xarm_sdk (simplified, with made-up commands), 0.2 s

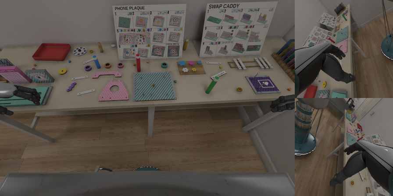R 320 -491 990, 0 0 -100, 34 94 0, 96, tips 15 -12 123, 21 106 124, 4 106 125. L 352 440 978, -1 0 -100, -53 85 1, 71, tips 15 -4 124, 21 -89 126, 4 -90 125. Base. Head 0 57. Camera 125 0 1389, 54 0 -84, 0 -100 0
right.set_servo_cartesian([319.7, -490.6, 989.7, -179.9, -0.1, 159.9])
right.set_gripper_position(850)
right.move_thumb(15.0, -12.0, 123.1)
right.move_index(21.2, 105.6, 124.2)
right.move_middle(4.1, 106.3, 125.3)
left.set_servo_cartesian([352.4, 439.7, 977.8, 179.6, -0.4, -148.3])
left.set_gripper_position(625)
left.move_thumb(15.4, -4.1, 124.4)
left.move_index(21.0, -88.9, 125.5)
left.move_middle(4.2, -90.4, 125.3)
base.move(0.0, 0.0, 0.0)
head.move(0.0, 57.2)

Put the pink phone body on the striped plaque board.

right.set_servo_cartesian([319.5, -490.7, 989.8, -179.9, -0.1, 160.0])
left.set_servo_cartesian([379.5, 398.7, 965.8, 179.9, 0.0, -138.3])
left.set_gripper_position(544)
left.move_thumb(15.4, -8.1, 124.4)
left.move_index(21.0, -87.9, 125.5)
left.move_middle(4.2, -89.4, 125.3)
